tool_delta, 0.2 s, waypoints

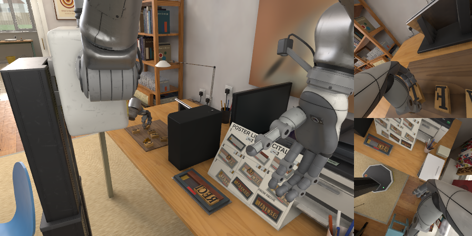R 146 223 309, -74 61 -28, 57 79 22, 104, tips 9 -10 133, 25 112 135, 7 113 135, -11 113 131. L -217 701 1482, 2 100 6, -34 6 -94, 47, tips 13 -17 134, 26 -81 136, 7 -81 136, -11 -43 70. Base. Camera 750, 0 40 92, 100 0 0

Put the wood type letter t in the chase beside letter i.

R499500500499500500500t500500500i500500500m500500500r500500500 L508513470500500500484t501485498i499505499m500506498r500500498 B500499500
